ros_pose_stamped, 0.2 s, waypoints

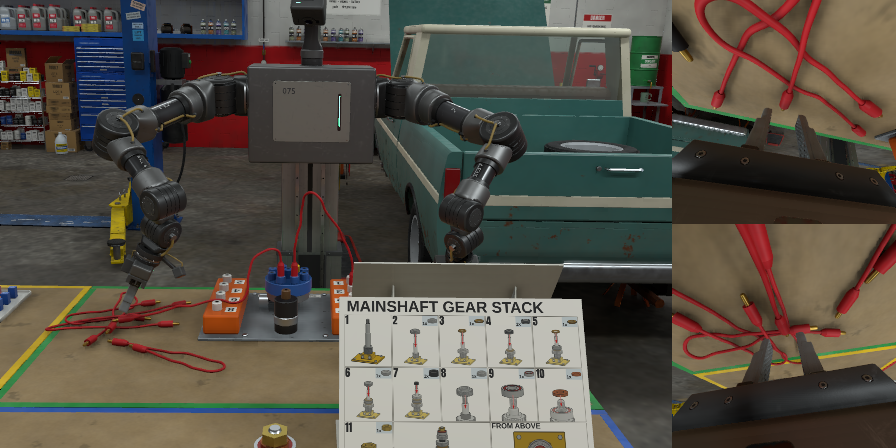R 491 -445 64, 3 -43 -90, 100 7 0, 34. L 354 371 51, -55 0 -84, 1 -100 0, 34. Base. Camera 2073 -21 697, -96 5 -26, 4 100 2
right_pose: {position: {x: 0.4914, y: -0.4453, z: 0.0641}, orientation: {x: 0.665, y: 0.713, z: -0.153, w: 0.162}}
right_gripper: {position: 0.0342}
left_pose: {position: {x: 0.3536, y: 0.3708, z: 0.0511}, orientation: {x: -0.958, y: -0.006, z: 0.285, w: 0.001}}
left_gripper: {position: 0.0342}
base: {forward: 0.0000, left: 0.0000, turn_left: 0.000}

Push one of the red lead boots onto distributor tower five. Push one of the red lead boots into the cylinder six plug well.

right_pose: {position: {x: 0.4913, y: -0.4452, z: 0.0349}, orientation: {x: 0.664, y: 0.717, z: -0.145, w: 0.157}}
left_pose: {position: {x: 0.3518, y: 0.3720, z: 0.0214}, orientation: {x: -0.955, y: -0.002, z: 0.295, w: 0.001}}
base: {forward: -0.0001, left: 0.0000, turn_left: 0.001}
